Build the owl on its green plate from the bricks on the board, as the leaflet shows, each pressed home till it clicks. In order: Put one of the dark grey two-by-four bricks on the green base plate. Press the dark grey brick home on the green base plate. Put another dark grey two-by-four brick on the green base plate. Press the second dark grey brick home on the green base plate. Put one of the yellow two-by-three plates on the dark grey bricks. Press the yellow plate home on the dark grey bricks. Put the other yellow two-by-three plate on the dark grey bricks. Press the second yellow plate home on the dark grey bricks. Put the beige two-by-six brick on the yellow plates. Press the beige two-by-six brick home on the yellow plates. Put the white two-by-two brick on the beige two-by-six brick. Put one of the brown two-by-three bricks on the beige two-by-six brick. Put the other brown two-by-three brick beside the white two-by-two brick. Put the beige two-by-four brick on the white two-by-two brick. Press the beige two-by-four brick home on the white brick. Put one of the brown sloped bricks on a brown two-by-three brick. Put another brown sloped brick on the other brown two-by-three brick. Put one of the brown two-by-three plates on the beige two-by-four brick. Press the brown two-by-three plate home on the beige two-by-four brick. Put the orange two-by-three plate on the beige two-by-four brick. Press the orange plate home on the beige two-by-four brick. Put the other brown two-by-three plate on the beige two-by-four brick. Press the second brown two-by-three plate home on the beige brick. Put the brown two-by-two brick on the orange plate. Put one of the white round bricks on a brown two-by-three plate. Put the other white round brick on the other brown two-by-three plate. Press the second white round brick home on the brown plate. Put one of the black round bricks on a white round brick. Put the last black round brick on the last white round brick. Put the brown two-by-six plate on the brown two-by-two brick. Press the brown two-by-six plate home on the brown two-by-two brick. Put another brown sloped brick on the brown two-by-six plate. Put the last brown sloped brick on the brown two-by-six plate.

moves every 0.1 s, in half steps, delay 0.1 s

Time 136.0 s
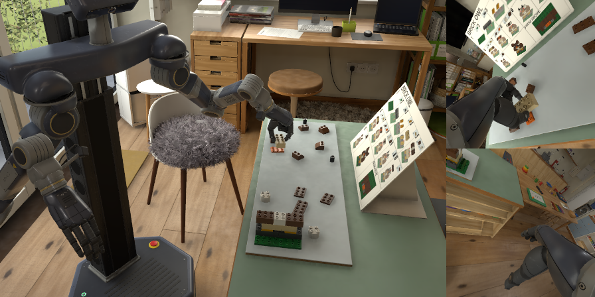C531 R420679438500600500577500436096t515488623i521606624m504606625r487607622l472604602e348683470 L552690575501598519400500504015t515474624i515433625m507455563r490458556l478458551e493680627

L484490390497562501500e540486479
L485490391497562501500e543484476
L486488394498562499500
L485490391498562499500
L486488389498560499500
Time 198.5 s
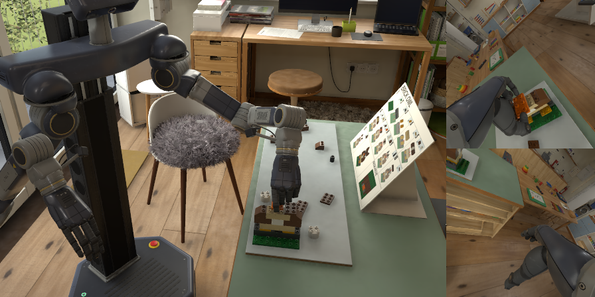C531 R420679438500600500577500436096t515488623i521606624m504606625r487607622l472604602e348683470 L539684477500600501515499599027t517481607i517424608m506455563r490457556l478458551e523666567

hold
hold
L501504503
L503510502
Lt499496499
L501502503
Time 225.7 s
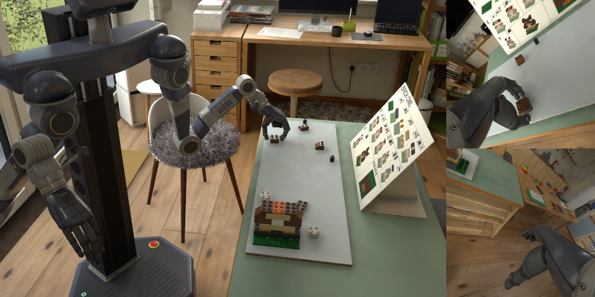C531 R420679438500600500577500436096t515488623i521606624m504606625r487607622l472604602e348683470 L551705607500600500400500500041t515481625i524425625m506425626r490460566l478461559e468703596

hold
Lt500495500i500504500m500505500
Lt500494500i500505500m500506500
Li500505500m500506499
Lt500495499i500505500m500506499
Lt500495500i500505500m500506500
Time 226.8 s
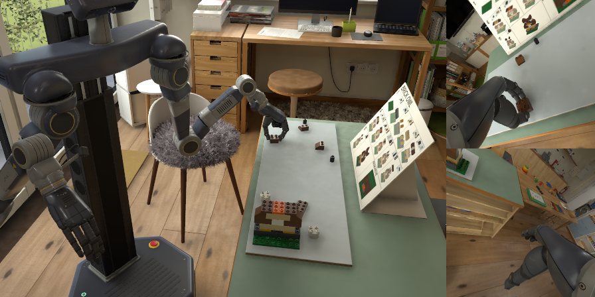C531 R420679438500600500577500436096t515488623i521606624m504606625r487607622l472604602e348683470 L551705607500600500400500500027t515474624i524432625m506432625r490460564l479461558e468703596

L498462492500504500500i499509498m499509497r500500497
L496454466500512500500r500500497l501500498
L493456434500522500500r500500497l500500498
L490464407500530500500
L491470389499536502500m500509497r500499497l500500498
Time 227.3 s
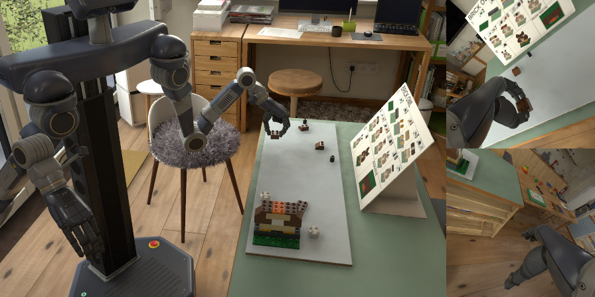C531 R420679438500600500577500436096t515488623i521606624m504606625r487607622l472604602e348683470 L550695597500600501401500512027t515474624i524432625m506433625r490460560l479461555e473701600

L489476381499542502500
L489478381498546499500r500499498l500499498
L489480381498548499500e544486504
L489480381500550500500r499499499e553480504
L489480381499550502500r499499499l500499499e559476497
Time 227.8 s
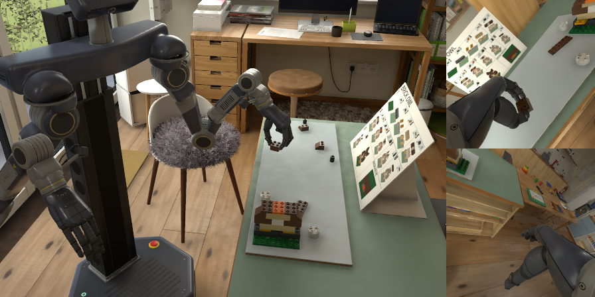C531 R420679438500600500577500436096t515488623i521606624m504606625r487607622l472604602e348683470 L548689563500600501415500552027t515474624i524433625m506433625r490459557l478460552e484698600

L489478381497552501500
L489478381497552501500
L489480381498552499500r500499499l500499499
L491480380498552499500
L491478380497552501500
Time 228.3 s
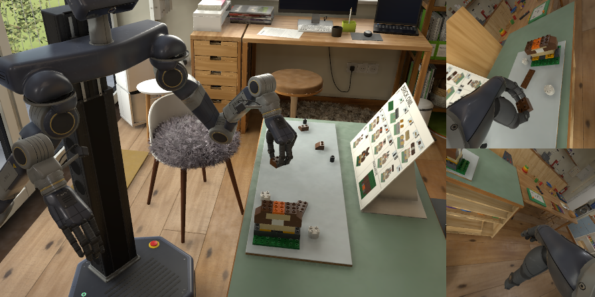C531 R420679438500600500577500436096t515488623i521606624m504606625r487607622l472604602e348683470 L545683530500600501450499587027t515474624i524433625m506433625r490458556l478458551e502690595

L489478381497550501500
L489480381498548499500
L491480380498544499500
L491482380496540500500e539444426
L490486387496536500500
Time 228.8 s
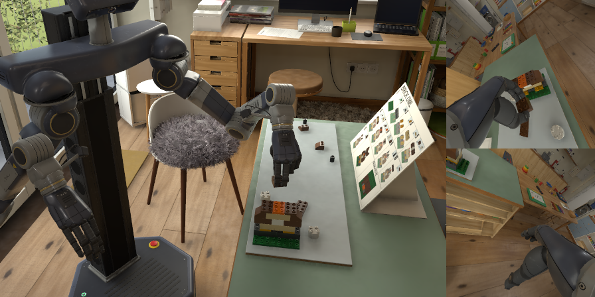C531 R420679438500600500577500436096t515488623i521606624m504606625r487607622l472604602e348683470 L542678496500600502494498600027t515474624i524433625m506433625r490457556l478458551e518676578

L492490399498530499500
L495500426498520499500
L498510458497510498500
L502508485
hold
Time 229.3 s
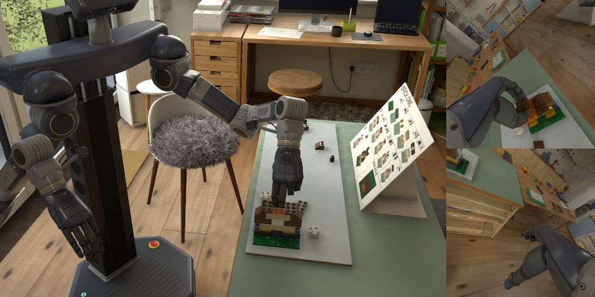C531 R420679437500600500577500436096t515488623i521606624m504606625r487607622l472604602e348683470 L540678475500600501515499599027t515474624i524433625m506433625r490457556l478458551e522665562

L501500503
hold
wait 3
L501498503
L500498504
hold
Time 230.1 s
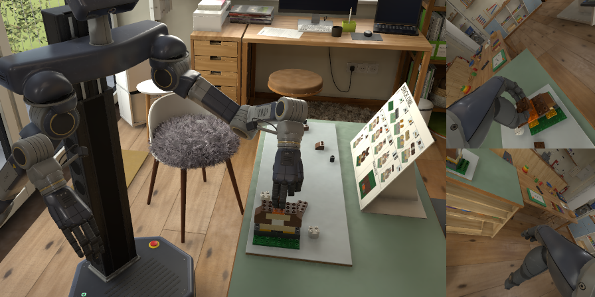C531 R420679438500600500577500436096t515488623i521606624m504606625r487607622l472604602e348683470 L540678475501600500514500599027t515474624i524433625m506433625r490457556l478458551e522666562

hold
hold
L500502500500504500500
L500504500500508500500
L500506500
L499506502
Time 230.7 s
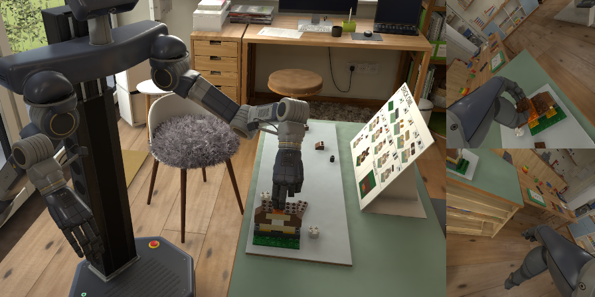C531 R420679438500600500577500436096t515488623i521606624m504606625r487607622l472604602e348683470 L540679475501600500518500598027t515474624i524433625m506433625r490457556l478458551e522665561

L499506502
L499504502
L499504502
hold
hold
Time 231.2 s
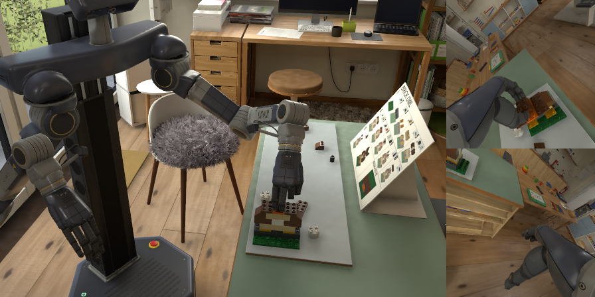C531 R420679438500600500577500436096t515488623i521606624m504606625r487607622l472604602e348683470 L540680475501600500518500598026t515474624i524433625m506433625r490457556l478458551e521666561

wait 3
L499500502
L496498503
L496500503
L499502502
L499502502
L499502502
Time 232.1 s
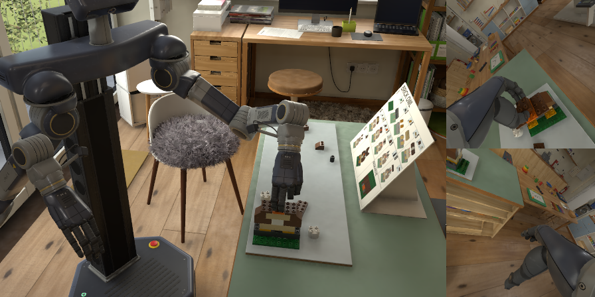C531 R420679438500600500577500436096t515488623i521606624m504606625r487607622l472604602e348683470 L540680475501600500518500598027t515474624i524433625m506433625r490457556l478458551e521666561

L499504502
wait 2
L499506502t502480494i499509497m500510496
L499512502t502478493i499510497m500511496
L499516502t502477493
L499520502
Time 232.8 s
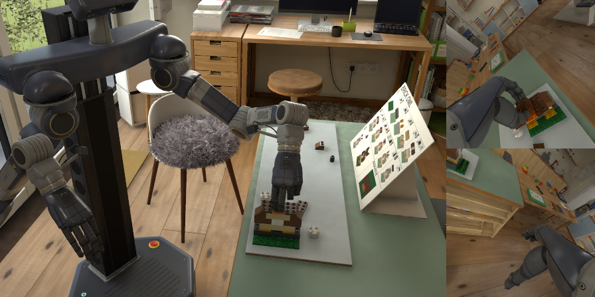C531 R420679438500600500577500436096t515488623i521606624m504606625r487607622l472604602e348683470 L540681475501600500518500598026t515474624i524433625m506434625r490457556l478458551e521667561

L499522502
L499520502
hold
hold
L499514502
L499508502
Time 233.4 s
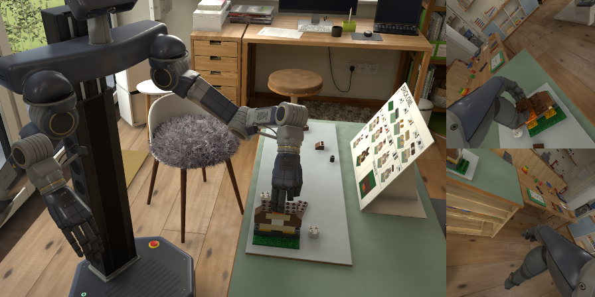C531 R420679438500600500577500436096t515488623i521606624m504606625r487607622l472604602e348683470 L540682475501600499518501598026t515474624i524433625m506434624r490457556l478458551e521667562

L499506502
L498504503
hold
L499504502
hold
hold
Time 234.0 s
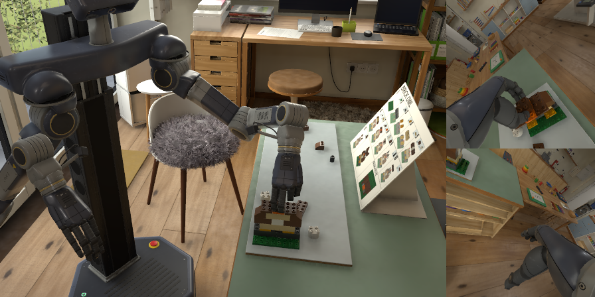C531 R420679438500600500577500436096t515488623i521606624m504606625r487607622l472604602e348683470 L540681475501600500518500598027t515475624i524433625m506433625r490457556l478458551e521667561

Lt501483495i499508498m499508497
L499502502t500494499i500503500m500503500
L499500502t500501500i500499500m500499500
L498498503t500502500i500498500m500498500
L498484503t500503500i500497500m500497500
L499468511t500504500i500496500m500496500
L495464534500496500500t500505500i500495500m500494500r500502504l501502502
L493474562500490500500r500501504l500501503e505512544
L489494593499486502500t500502500r500502507l500501504
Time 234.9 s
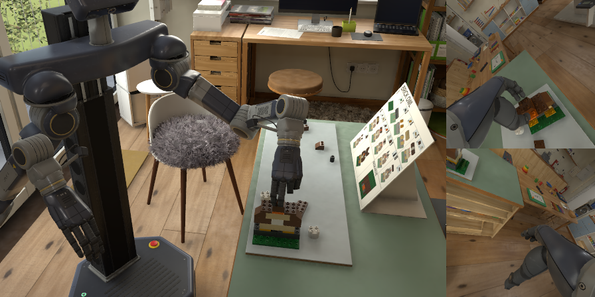C531 R420679437500600500577500436096t515488623i521606624m504606625r487607622l472604602e348683470 L540676478501600500516500599037t515480624i524427625m506428625r490458557l478458551e522666563

L489516610499482502500r500501505l500501503
L487542610500480500500i500499500r500500504l501502504
L488562599502480501500r500500502
L489574585502482501500r500500502l501501503
L490574570502486501500r500500502
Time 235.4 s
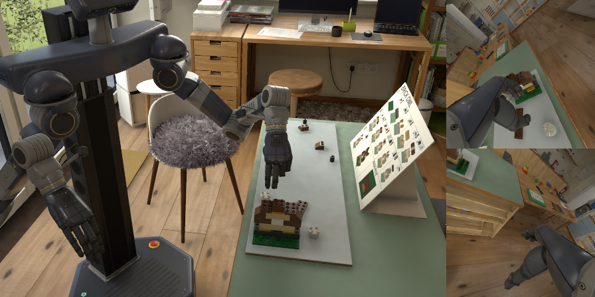C531 R420679438500600500577500436096t515488623i521606624m504606625r487607622l472604602e348683470 L537683505501600500499500600042t515482624i524425625m506425625r490459564l478461557e513682583

L492558546502492501500
L495540525502496501500
L499522511
hold
hold
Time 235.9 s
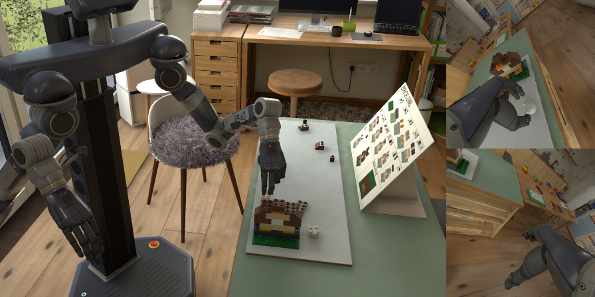C531 R420679438500600500577500436096t515488623i521606624m504606625r487607622l472604602e348683470 L535697516500600500491500600042t515482624i524425625m506425625r490460566l479462559e499692590

L499500502
hold
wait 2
L500518500498498499500
L501534498
L500534500498498499500
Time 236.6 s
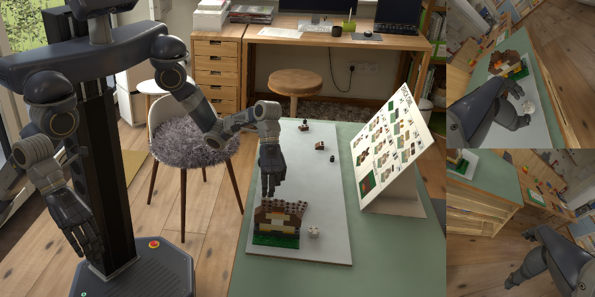C531 R420679438500600500577500436096t515488623i521606624m504606625r487607622l472604602e348683470 L535700516500600500491500600042t515482624i524425625m506425625r490460566l479462559e498693591

L499526502
L499514502
hold
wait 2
Lt500495500i500504500m500505500
hold
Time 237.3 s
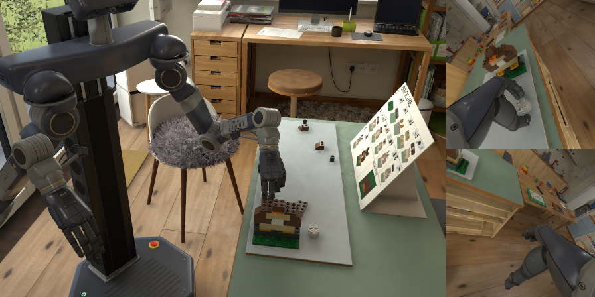C531 R420679438500600500577500436096t515488623i521606624m504606625r487607622l472604602e348683470 L535705516500600499490501600042t515482624i524425625m506425625r490460566l479462559e494696591

Lt500495500i500504500m500505500
Lt500496500i500504500m500505500
Lt500496500i500504500m500505500
Lt500496500i500504500m500505500
Lt500501500i500504500m500500499
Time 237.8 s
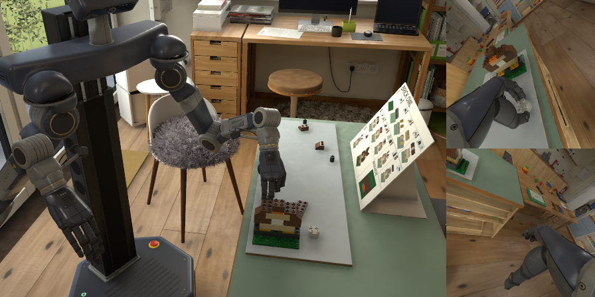C531 R420679438500600500577500436096t515488623i521606624m504606625r487607622l472604602e348683470 L535705516500600499490501600028t516475625i524432625m506433626r490460566l479462559e494696591

Li499504500m500499500
Lt500496499i499500500m500502499
L499500502t500488498i499502499m500506499r500500498l500499499
Lt501487497r500500497l501500497
Lt501488497i500505499m500506498r500500497l501500497
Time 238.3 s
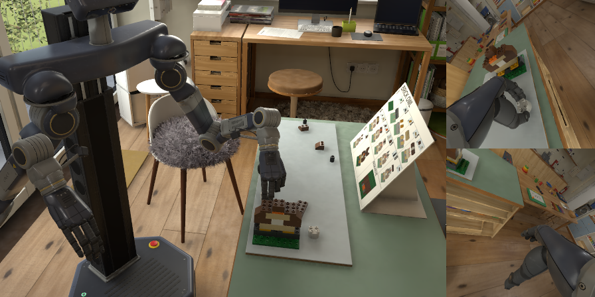C531 R420679438500600500577500436096t515488623i521606624m504606625r487607622l472604602e348683470 L535705516500600499490501600026t515475624i523433625m506434625r490459565l479461558e494696591

L498490499t501488497m500507498r500500497l501499497e511492504
L498470499r500500497l501500498
L499444490500504500500r500500497l500500498
L495422472500508500500r500500497l500500498
L495412451500512500500
